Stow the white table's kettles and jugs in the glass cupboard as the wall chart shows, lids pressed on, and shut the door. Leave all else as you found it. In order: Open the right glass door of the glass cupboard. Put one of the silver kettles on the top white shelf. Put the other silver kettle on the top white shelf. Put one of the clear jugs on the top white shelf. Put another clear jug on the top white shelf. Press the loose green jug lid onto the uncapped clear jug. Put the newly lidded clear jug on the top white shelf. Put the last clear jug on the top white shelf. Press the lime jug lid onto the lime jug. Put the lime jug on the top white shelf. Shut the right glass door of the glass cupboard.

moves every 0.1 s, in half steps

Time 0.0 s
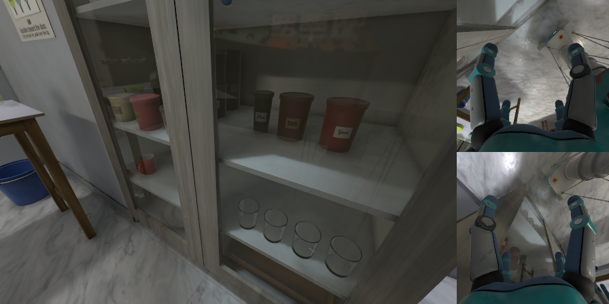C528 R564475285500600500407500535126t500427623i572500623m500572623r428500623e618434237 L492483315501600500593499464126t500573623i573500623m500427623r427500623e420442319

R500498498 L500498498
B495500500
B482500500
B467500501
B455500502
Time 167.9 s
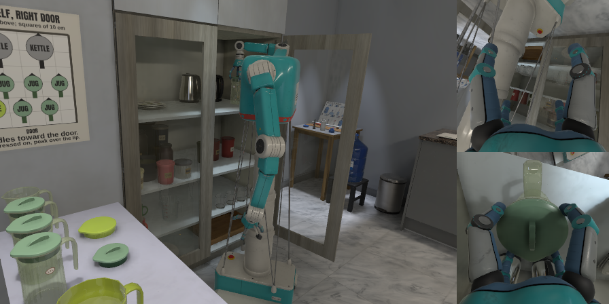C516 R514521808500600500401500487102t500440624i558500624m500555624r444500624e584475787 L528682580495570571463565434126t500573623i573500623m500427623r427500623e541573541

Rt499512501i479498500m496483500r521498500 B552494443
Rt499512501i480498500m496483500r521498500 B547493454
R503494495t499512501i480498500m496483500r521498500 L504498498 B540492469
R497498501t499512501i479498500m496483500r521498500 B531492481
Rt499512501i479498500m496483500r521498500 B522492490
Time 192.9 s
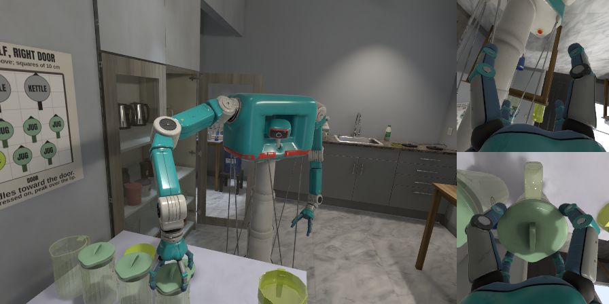C514 R465630406500600500568500427104t500441624i558500623m500558623r441500623e447536463 L618695590451570448574565517126t500573623i573500623m500427623r427500623e639586625

hold
hold
R500498500t500509501
hold
hold
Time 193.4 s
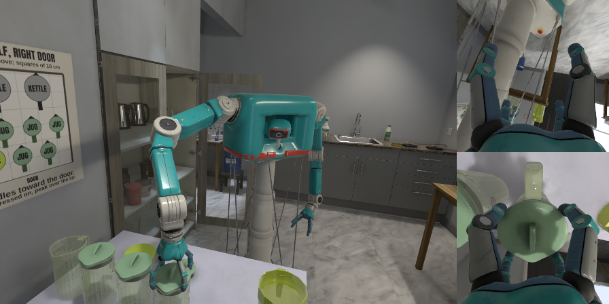C514 R465630406500600500568500427103t500441624i557500623m500557624r442500624e447536463 L618695590451570448574565517126t500573623i573500623m500427623r427500623e639586625

R500474500
R500446500
R504420501e478444503
R511406505500498500500
R523400509500494500500
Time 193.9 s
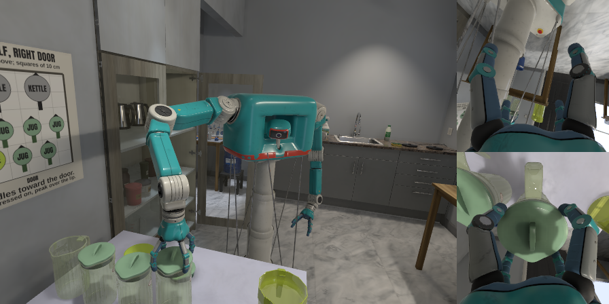C514 R467613406500600500569500427103t500441624i558500623m500557624r442500624e442525465 L618695590451570448574565517126t500573623i573500623m500427623r427500623e639586626

R534402513500490500500
R545406516500488500500
R549408517500486500500
R553410519500486500500
R551412519502486500500
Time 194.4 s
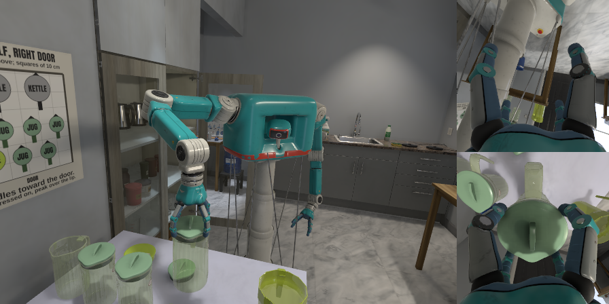C514 R479589410500600499577500436103t500441624i558500623m500557624r442500624e439513467 L618695590451570448574565517126t500573623i573500623m500427623r427500623e639586626

R551410519502486500500
R551410519500488500500
R553410519500488500500e511466494
R551410519500486500500e511470494
R551410517500486500500
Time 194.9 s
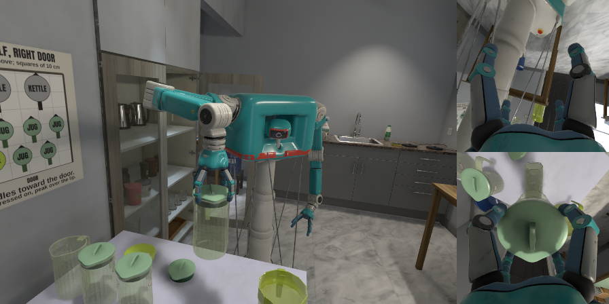C514 R493565415500600499585500447103t500441624i558500623m500557624r442500624e441505467 L618695590451570448574565517126t500573623i573500623m500427623r427500623e639586625

R551412517502486500500
R551410517502486500500
R551410519500486500500
R549416517500488500500
R545424516500490500500
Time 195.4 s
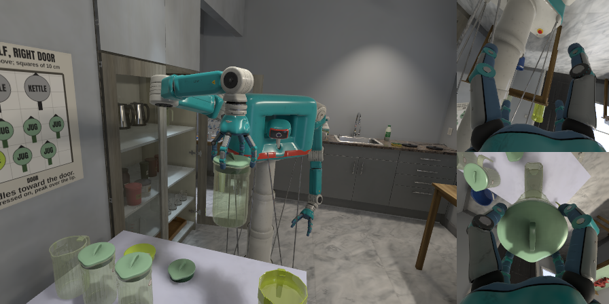C514 R507543420500600500590500457103t500441624i558500623m500557624r442500624e447500462 L618695590451570448574565517126t500573623i573500623m500427623r427500623e639586625

R536438513500492500500
R526454511500494500500
R513474504500496500500
R502488502
hold
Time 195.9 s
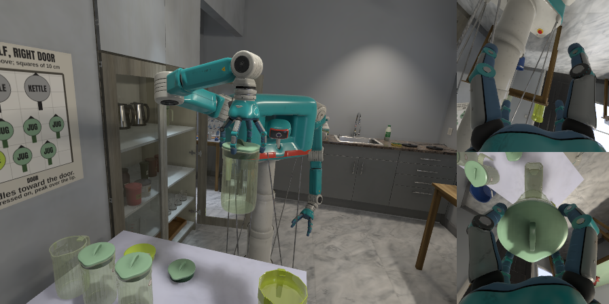C514 R511535421500600500592500461103t500441624i558500623m500557624r442500624e451498460 L618695590451570448574565517126t500573623i573500623m500427623r427500623e639586625

hold
R500498500
B498500497
B496500492
B493500485
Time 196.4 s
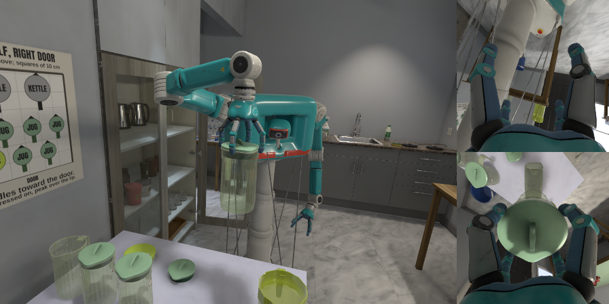C514 R510535422500600500592500460103t500441624i558500623m500557624r442500624e451498461 L618695590450570449574565516126t500573623i573500623m500427623r427500623e639586626

B489500477
B486500471
R495496507 L498498502 B483499466
B480498461
B477498453
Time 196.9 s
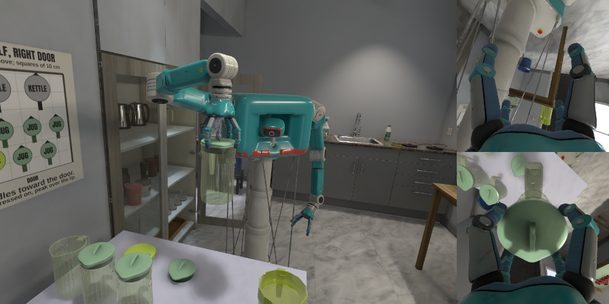C514 R493535436500600500587500451103t500441624i558500623m500557624r442500624e439498478 L617695592445570454576565509126t500573623i573500623m500427623r427500623e641586625

B474498445
R499494504 L500498500 B471497437
B469497428
R498496501 B467497416
B464498407
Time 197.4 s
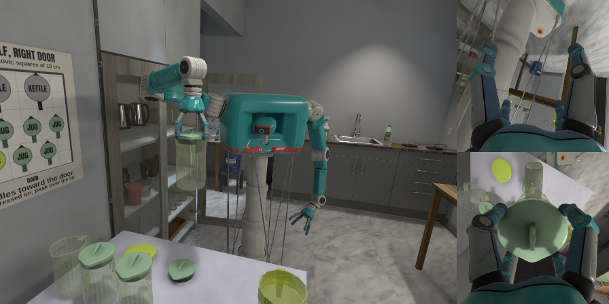C514 R467535463500600500578500437103t500441624i558500623m500557624r442500624e422498512 L616695596438570464576565496126t500573623i573500623m500427623r427500623e645586625

R499498503 B461498401
R501496506 B459497398
L500498500 B457497394
L499498498500502500500 B455497390
R498496501 B453497386
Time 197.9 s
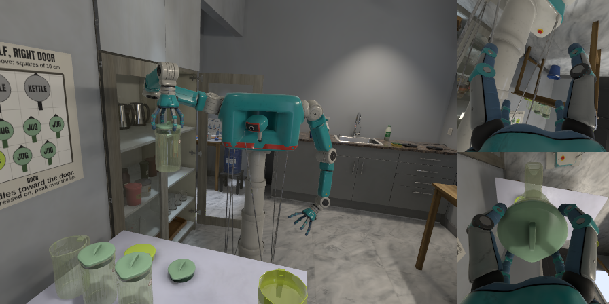C514 R437535510500600500558500419103t500441624i558500623m500557624r442500624e407498568 L617695597431570482572565475126t500573623i573500623m500427623r427500623e652586618

B452496385
B451495384
B450495382
B450496380
B451495381
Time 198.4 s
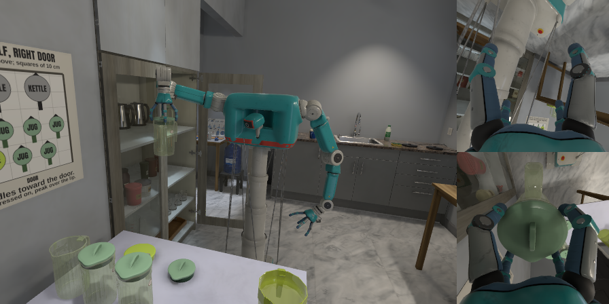C514 R420535572500600500531500405103t500441624i558500623m500557624r442500624e409498635 L617695600429570504561565454126t500573623i573500623m500427623r427500623e658586608

B451494382
B452494381
B452494380
B454493383
B456492386
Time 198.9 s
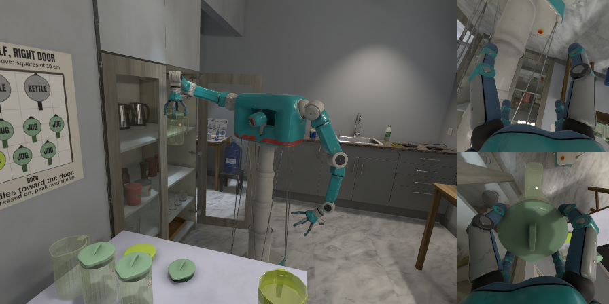C514 R422534636500600500500500400103t500441624i558500623m500557624r442500624e431498700 L619696603433570525544565438126t500573623i573500623m500427623r427500623e660586598

B458492388
B459493388
B461493391
B464492396
B466492400
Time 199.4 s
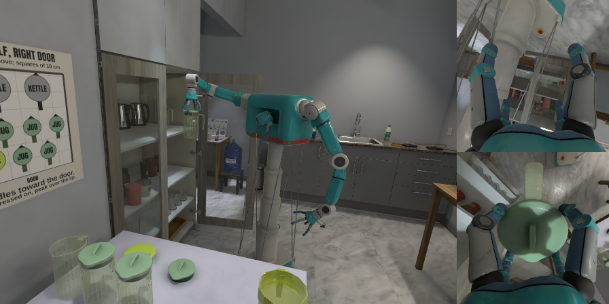C514 R439534689500600500473500404103t500441624i558500623m500557624r442500624e466498750 L619696604442570543526565428126t500573623i573500623m500427623r427500623e658586589

B466493402
B468494407
R506494496 B471492414
B473492419
B475493423
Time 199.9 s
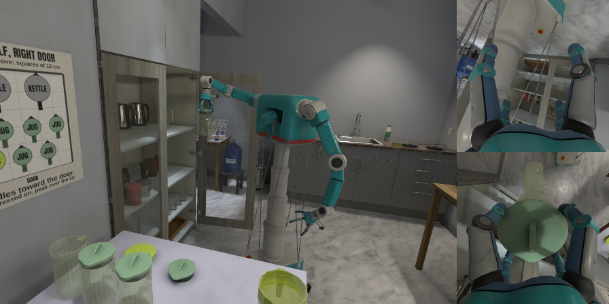C514 R460535725500600500454500411103t500441624i558500623m500557624r442500624e501498780 L619695605453570554510565425126t500573623i573500623m500427623r427500623e654586582

B477493428
B480492435
L502498499 B483491441
B486491449
R496498499 L500498500500498500500 B489492460
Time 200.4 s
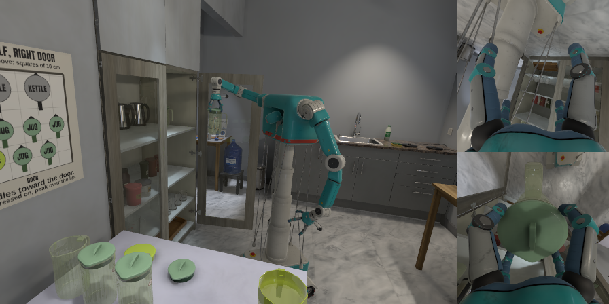C514 R475535744500600500443500418103t500441624i558500623m500557624r442500624e526498795 L618695605460570559501565424126t500573623i573500623m500427623r427500623e649586577

R501496496 B492491470
L502498499
R497498499
R495498498
R500496496 L502498499
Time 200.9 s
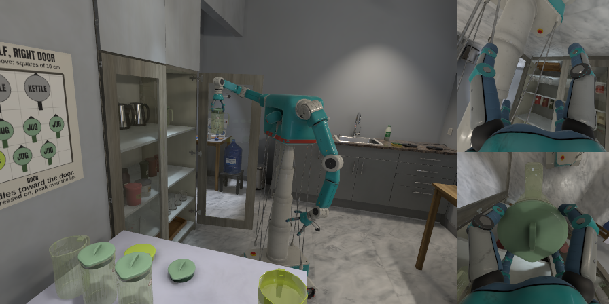C514 R480535750500600500439500421103t500441624i558500623m500557624r442500624e533498799 L616695605462570561498565424126t500573623i573500623m500427623r427500623e645586576

hold
hold
hold
R498498501
hold
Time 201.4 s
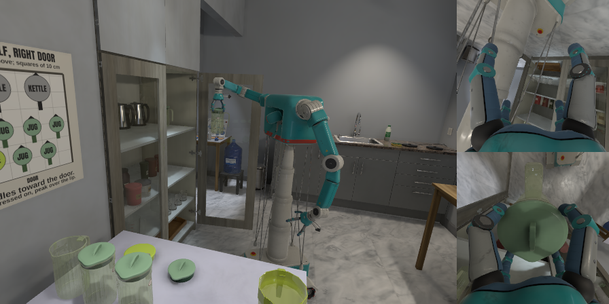C514 R480535750500600500439500421103t500441624i558500623m500557624r442500624e533498798 L616695604462570561498565424126t500573623i573500623m500427623r427500623e645586575

hold
B500500500
B503500499
B507500497
B513500496
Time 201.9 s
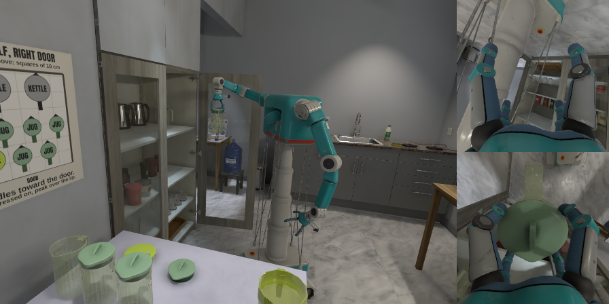C514 R479535751500600500438500421103t500441624i558500623m500557624r442500624e532498799 L613695604463570561497565424126t500573623i573500623m500427623r427500623e642586575

B520500496
B527500496
B534500495
B541500491
B547500487
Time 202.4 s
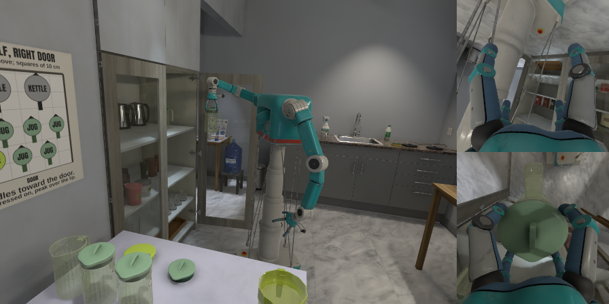C514 R465535755500600500434500425103t500441624i558500623m500557624r442500624e522498800 L591695601466570563492565424126t500573623i573500623m500427623r427500623e621586570

B553501484
B557500482
B561500478
B566499476
B569499474
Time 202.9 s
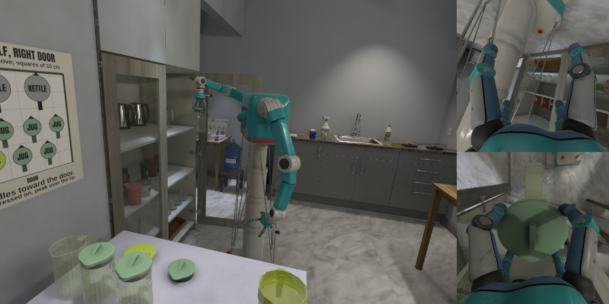C514 R440535761500600500428500431103t500441624i558500623m500557624r442500624e501498801 L553695597472570566486565425126t500573623i573500623m500427623r427500623e582586564

R498498501 B571499473
B572499473
B573498472
B574497473
B573497474
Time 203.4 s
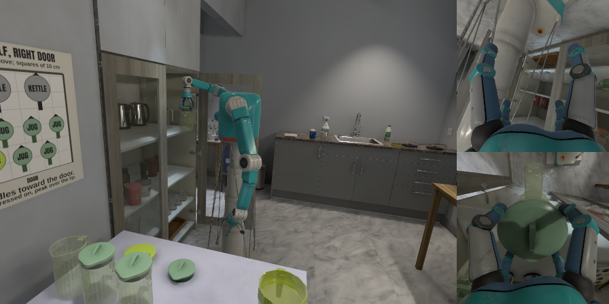C514 R412535772500600500421500439103t500441624i558500623m500557624r442500624e478498805 L505695596479570569478565427126t500573623i573500623m500427623r427500623e531586561

B571497477
B570496479
B568496483
R499498501 B564496488
Rt500508500i479501500m499481500r521501500 B560496490
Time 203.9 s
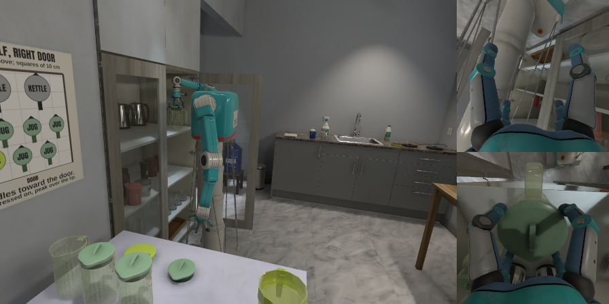C514 R388535787500600500414500449103t500441624i558500623m500557624r442500624e457498811 L461695601488570570470565430126t500573623i573500623m500427623r427500623e482586563

B556496493
B551496496
Ri479501500m499481501r520501501 B545496498
B539496500
B533496503
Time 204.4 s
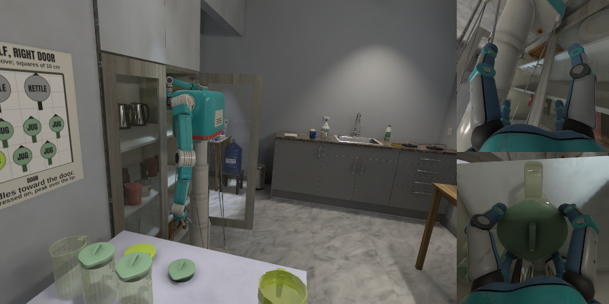C514 R372535797500600500411500455103t500441624i558500623m500557624r442500624e442498817 L431696607493570571465565433126t500573623i573500623m500427623r427500623e447586567

B526495506
B519495509
B513495510
hold
hold
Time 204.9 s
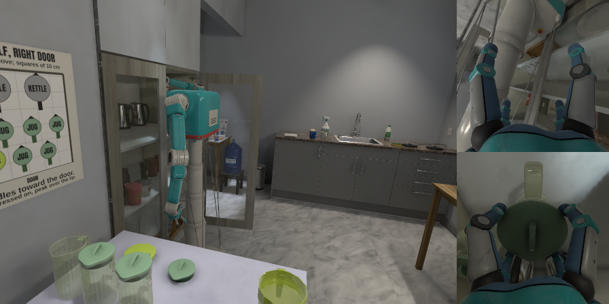C514 R364535799500600500411500455103t500441624i558500623m500557624r442500624e433498819 L423695608493570571465565433126t500573623i573500623m500427623r427500623e437586570

hold
hold
hold
hold
hold
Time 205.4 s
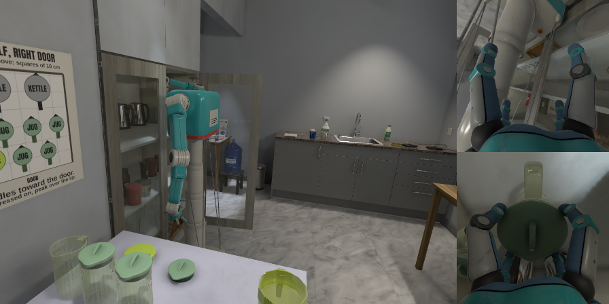C514 R364535798500600500411500454103t500441624i558500623m500557624r442500624e432498819 L424696608492570571465565432126t500573623i573500623m500427623r427500623e438586570

hold
hold
hold
R491498522500498500500 B500500500
R478500542
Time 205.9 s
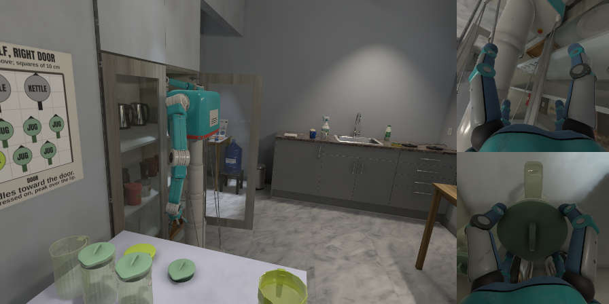C514 R363535801500600500411500454103t500441624i558500623m500557624r442500624e432498819 L424696608492570571465565432126t500573623i573500623m500427623r427500623e438586570

R460502553500498500500
R445502550500496500500
R430500539
R424502528500500500500
R425502521
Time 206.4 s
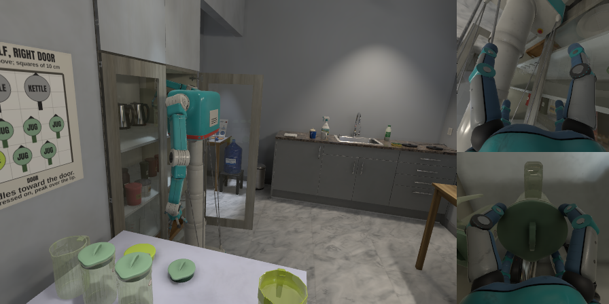C514 R348536811500600500412500452103t500441624i558500623m500557624r442500624e419501815 L424695608492570571465565432126t500573623i573500623m500427623r427500623e438586570

R432500519
R447502517
R465506512
R482510505
R493512502
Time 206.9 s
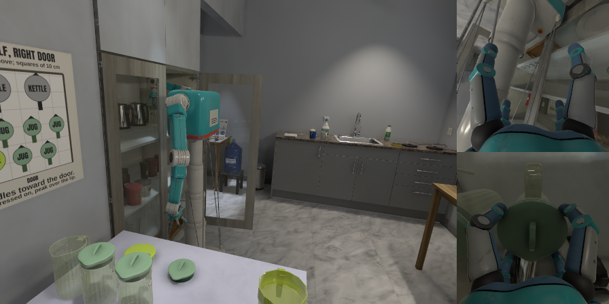C514 R335539815500600500412500452103t500441624i558500623m500557624r442500624e406502807 L424695608492570571465565432126t500573623i573500623m500427623r427500623e438586570

R500514503
R501514501
hold
R501506499t500509501m499482500
hold
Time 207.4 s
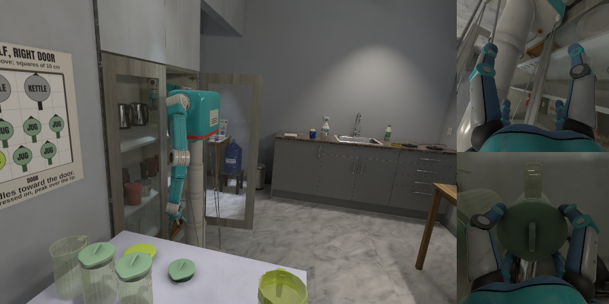C514 R335541815500600500412500453102t500441624i557500623m500556624r442500624e406503807 L425696608492570571465565432126t500573623i573500623m500427623r427500623e438586570

hold
R500498500500500500500
hold
hold
hold
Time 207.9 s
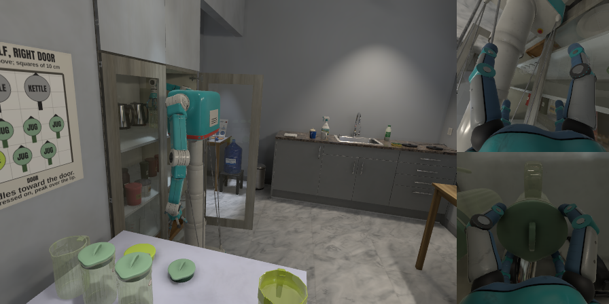C514 R335540815500600500412500453102t500441624i557500623m500556624r442500624e406503807 L424696608492570571465565432126t500573623i573500623m500427623r427500623e438586570

R500496500
hold
hold
hold
Ri480500500m499483500r519499500
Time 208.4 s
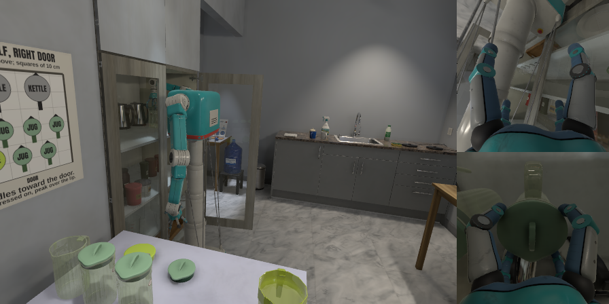C514 R335540815500600500412500453102t500441624i557500623m500556624r442500624e406503807 L424695608492570571465565432126t500573623i573500623m500427623r427500623e438586570

R503498500t500504501i491500501m499492501r509500501
Rt500499500i501500500m500500501r499500500
Rt500498500i502500500m500501500r498500500
Rt500497500i502500500m500502500r497500500
Rt500496500i503500500m500503500r497500500
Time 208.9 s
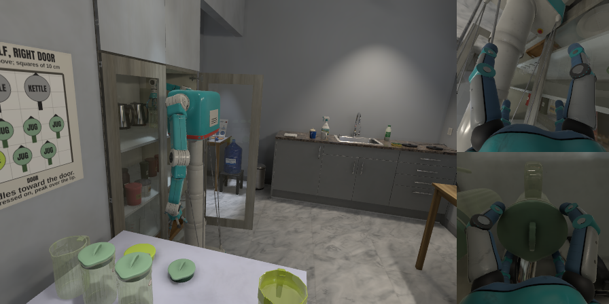C514 R335540815500600500412500453108t500438624i560500623m500559624r439500624e406503807 L424695608492570571465565432126t500573623i573500623m500427623r427500623e438586570

Rt500492500i509500500m500509500r492500500
Ri509500500m500509500
Rr494500500
Rm500503500
Ri501500500m500501500
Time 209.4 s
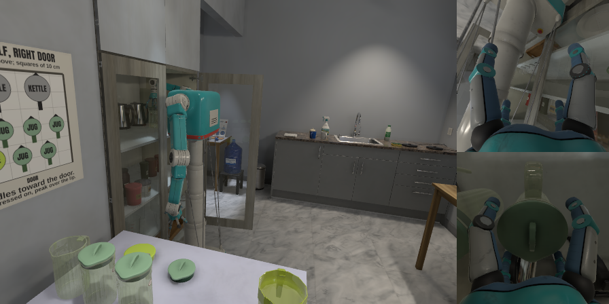C514 R335540815500600500412500453125t500430624i569500623m500569624r431500624e406503807 L424695608492570571465565432126t500573623i573500623m500427623r427500623e438586570

R503494500502500504500m500501499
R507488498503500511500
R511482497505500515500
R514476496505500518500
R529478491504500517500
